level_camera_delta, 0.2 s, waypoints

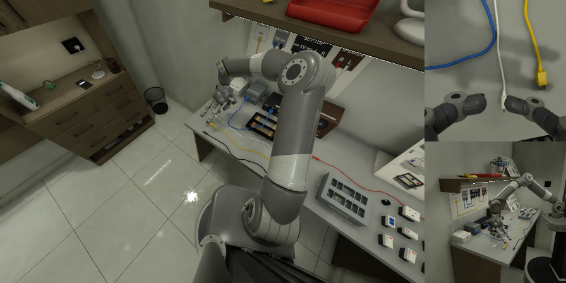R 60 671 629, -2 100 -2, -82 -3 -58, 22, tips 0 -23 158, 30 125 157, 0 22 160, -30 125 157. Base. Camera 741, 0 86 51, 100 0 0

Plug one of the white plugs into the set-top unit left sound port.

R474506502501489501501t500500500i500500500m500500500r500500500 B501500500
